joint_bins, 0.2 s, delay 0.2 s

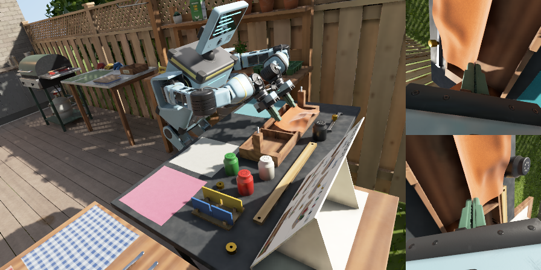R joints 128 27 -95 113 57 -84 -1, 562 -74 881, 58 0 -81, 81 0 58, 2. L joints 127 32 -95 115 57 -84 -4, 563 102 876, 57 1 -82, -82 0 -57, 2. Torso joints 312. Base. Camera 1027 -1084 1425, -61 64 -47, 77 61 -17

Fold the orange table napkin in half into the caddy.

128 128 122 135 125 128 137 0 125 129 125 135 123 126 135 2 130 128 128 128
